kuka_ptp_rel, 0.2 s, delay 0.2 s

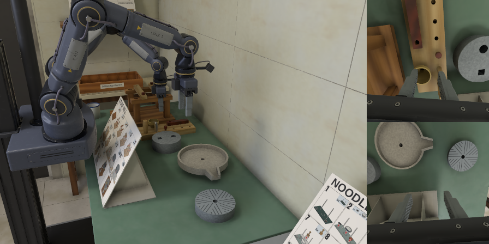R joints 14 21 7 90 -24 68 2, 472 -329 322, 0 0 -100, 0 -100 0, 59. L joints 9 52 23 90 -49 54 28, 520 148 147, 0 0 -100, -21 -98 0, 37. Torso joints 585. Base. Camera 114 -1280 726, 32 86 -41, 94 -34 1

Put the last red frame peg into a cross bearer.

L: PTP_REL {A1 -0.53, A2 2.58, A3 -1.04, A4 -1.15, A5 -1.07, A6 -1.46, A7 -0.07}
